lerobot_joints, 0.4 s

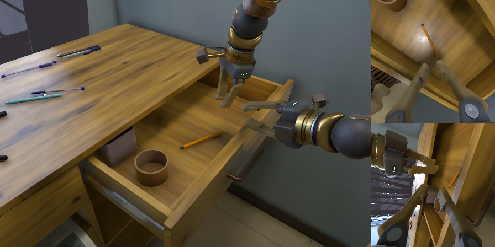R joints 61 -5 91 101 -6 75 -16, 430 225 176, 78 53 -33, -27 -19 -95, 22. L joints 133 -1 1 90 -12 -37 111, 537 255 152, 9 12 -99, 98 17 11, 15. Torso joints 224. Camera -9 454 522, 77 -14 -62, -16 -99 3
{"right_j1.pos": 61.2, "right_j2.pos": -5.4, "right_j3.pos": 90.7, "right_j4.pos": 101.4, "right_j5.pos": -6.0, "right_j6.pos": 74.8, "right_j7.pos": -15.8, "right_grip.pos": 22, "left_j1.pos": 132.6, "left_j2.pos": -0.6, "left_j3.pos": 0.9, "left_j4.pos": 89.8, "left_j5.pos": -11.9, "left_j6.pos": -37.3, "left_j7.pos": 110.6, "left_grip.pos": 15, "t1.pos": 224.1}

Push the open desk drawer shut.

{"right_j1.pos": 61.3, "right_j2.pos": -5.5, "right_j3.pos": 90.8, "right_j4.pos": 101.3, "right_j5.pos": -5.9, "right_j6.pos": 74.8, "right_j7.pos": -15.8, "right_grip.pos": 22, "left_j1.pos": 135.1, "left_j2.pos": -6.4, "left_j3.pos": 6.1, "left_j4.pos": 96.1, "left_j5.pos": -25.6, "left_j6.pos": -31.2, "left_j7.pos": 120.5, "left_grip.pos": 15, "t1.pos": 223.3}
